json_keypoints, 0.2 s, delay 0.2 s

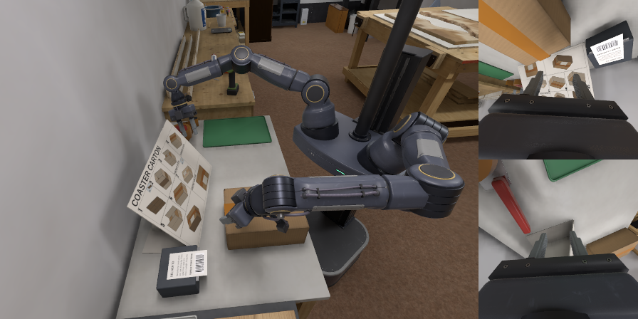R 520 -507 957, 3 42 -91, -68 67 29, 45. L 654 -8 1019, 16 -60 -79, 96 27 0, 59. Base. Camera 873 329 1591, -44 -59 -68, -78 62 -3
{"right": {"points": [516.1, -557.7, 1065.7, 542.0, -529.1, 947.5, 497.8, -485.4, 966.2]}, "left": {"points": [634.9, 63.5, 1113.4, 692.7, 2.5, 1018.9, 616.1, -18.7, 1019.2]}, "base": [0.0, 0.0, 0.000]}

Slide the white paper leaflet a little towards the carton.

{"right": {"points": [512.3, -553.9, 1031.8, 552.3, -479.1, 942.6, 515.3, -448.2, 968.8]}, "left": {"points": [634.9, 63.5, 1113.2, 692.8, 2.5, 1018.8, 616.2, -18.7, 1019.1]}}
